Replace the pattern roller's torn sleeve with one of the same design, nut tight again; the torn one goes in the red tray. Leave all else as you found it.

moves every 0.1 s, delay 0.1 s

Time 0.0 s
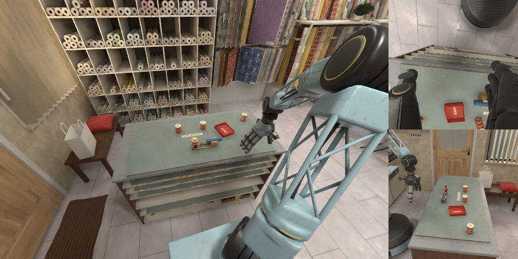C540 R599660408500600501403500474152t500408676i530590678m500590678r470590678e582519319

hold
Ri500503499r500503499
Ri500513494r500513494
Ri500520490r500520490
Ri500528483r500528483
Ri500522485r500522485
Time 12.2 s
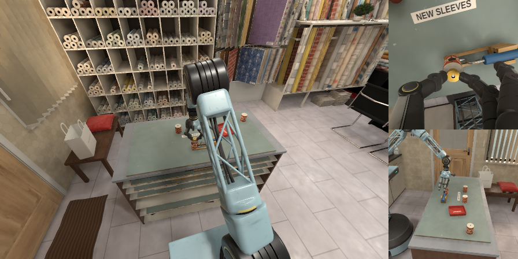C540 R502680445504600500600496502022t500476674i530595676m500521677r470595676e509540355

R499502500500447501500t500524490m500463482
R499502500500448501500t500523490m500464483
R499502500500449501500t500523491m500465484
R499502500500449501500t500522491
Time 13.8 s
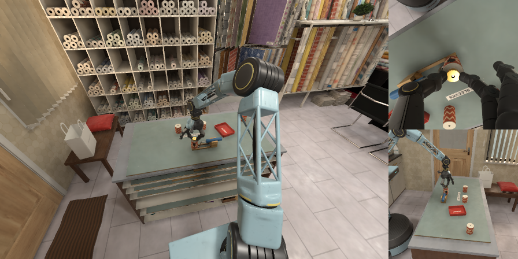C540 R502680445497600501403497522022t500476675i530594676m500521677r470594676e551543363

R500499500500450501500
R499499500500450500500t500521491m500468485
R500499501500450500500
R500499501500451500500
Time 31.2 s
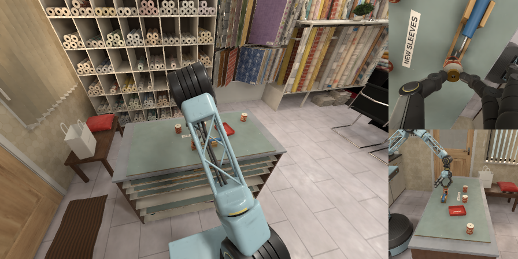C540 R502679445502600497559496420024t500476676i530613666m500523678r470612666e497543353

R500499499500447501500i500492505r500492505
R500499499500448501500i500494504r500492505
R499499499500448501500i500493504r500492505
R500499500500448501500i500496502r500491504
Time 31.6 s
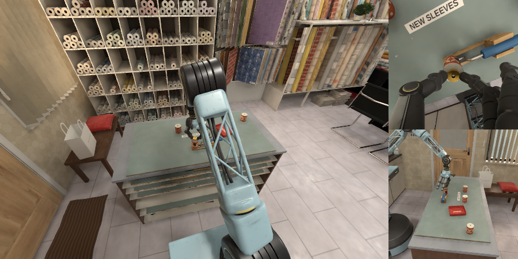C540 R502679445504600499598496482024t500476676i530605672m500523678r470603672e506540354

R500499500500448501500
R500499500500449501500i500498501r500496502
R500499499500450501500i500497501
R500500499500451501500e526496504
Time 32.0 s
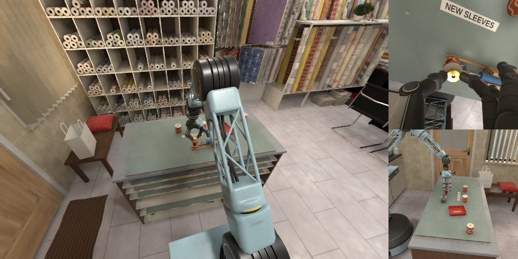C540 R502679445503600501585497553024t500476676i530600674m500523678r470595676e515538355

R500500500500450501500i500497501
R500499500500450500500i500496501r500499500
R501499499500450500500
R500500499500450501500
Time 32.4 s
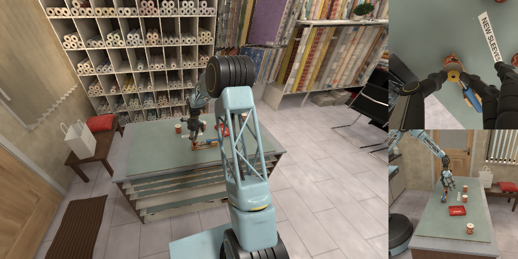C540 R502679445502600503529496596024t500476676i530595676m500523678r470594676e525537356

R501500500500450501500
R501499501500450501500
R500499500500450501500
R500499500500450501500e529507507
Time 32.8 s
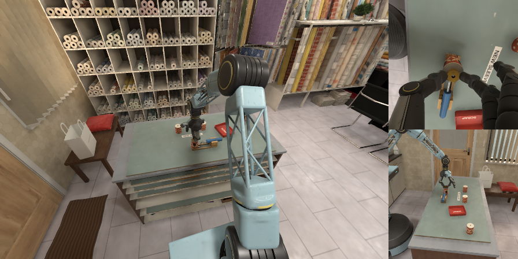C540 R502679445499600503459497591024t500476676i530594676m500523678r470594676e535538358

R500499500500450500500
R500499500500450500500
R500500500500450500500
R501500500500450501500
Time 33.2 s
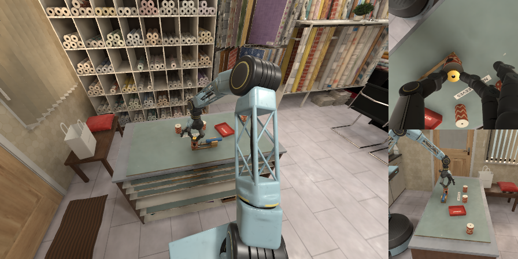C540 R502679445497600501409497542024t500476676i530594676m500523678r470594676e546541361

R501499501500450501500
R500499500500450500500e526514510
R500499500500450500500
R500500500500450500500
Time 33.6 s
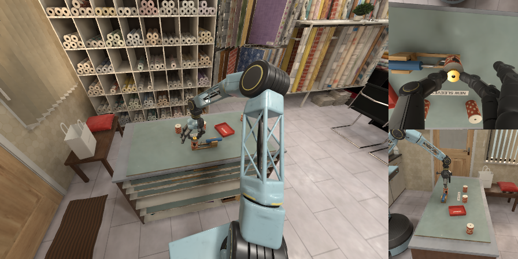C540 R502679445497600499404497471024t500476676i530594676m500523678r470594676e556545364

R500500500500450500500
R499499500500450500500
R500499500500450500500
R500499500500451500500
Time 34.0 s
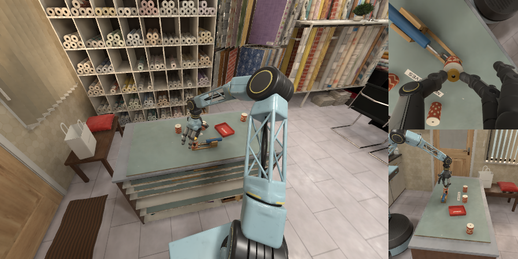C540 R502679445498600497447497415024t500476676i530594676m500523678r470594676e564551368

R500500500500450500500
R500500500500450500500e517518508
R500499500500451500500
R500499500500452500500
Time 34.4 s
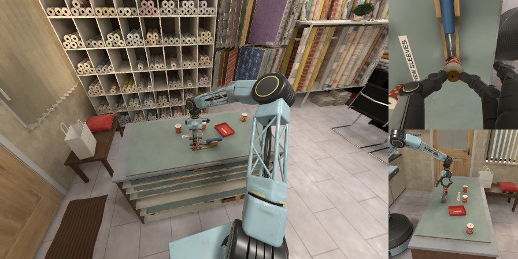C540 R502679445501600497515497401024t500476676i530594676m500523678r470594676e571558371

R499499499500462500500t500506498m500490497
R499500499500479500500t500501500m500499500
R500499500500492500500t500499500m500501500
hold
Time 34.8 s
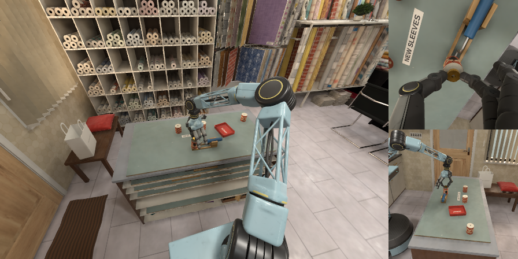C540 R502679445502600497556497417026t500475676i530594676m500524678r470594676e575562372

Rt500499500
Rt500498500i500502499m500500499r500502499
Rt500494499i500504498m500504499r500504498
Rt500493500i500514493m500506500r500515492
Rt500495500i500522488r500517491
Rt500498500i500520488m500502500r500520487
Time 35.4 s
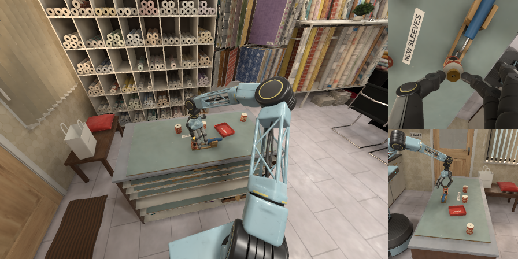C540 R502679445502600497557497418036t500470676i530599674m500528677r470599674e575562372

R500500500500511500500i500514490r500516489
R500500500500529500500i500509493r500512491
R500500500500543500500i500506495e490489496
R500500500500548500500i500504497r500502498
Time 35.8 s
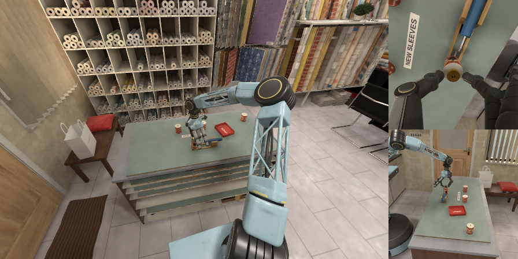C540 R502679445502600497541497409039t500468676i530621660m500530678r470622659e574560372

R500500500500548500500
R500499500500548500500r500501498
R500499499500549500500i500501499r500503497
R500500499500549500500r500505496
